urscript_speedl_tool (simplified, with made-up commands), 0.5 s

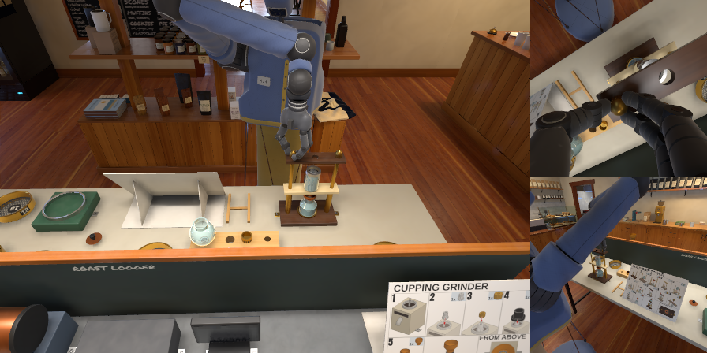R 110 622 860, 0 100 0, 85 0 -53, 13, tips 0 -21 176, 15 14 177, -15 14 177. Base. Camera 1763, 1 65 76, 100 -1 0

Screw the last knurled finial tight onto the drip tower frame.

speedl(in_tool([-0.004, -0.001, -0.060, 0.00, -0.02, -0.01]), a=5)
rq_move(205)
set_thumb([0.000, -0.050, 0.009])
set_index([0.000, 0.045, 0.006])
set_middle([0.000, 0.049, 0.008])
set_base([0.000, 0.000, 0.000])
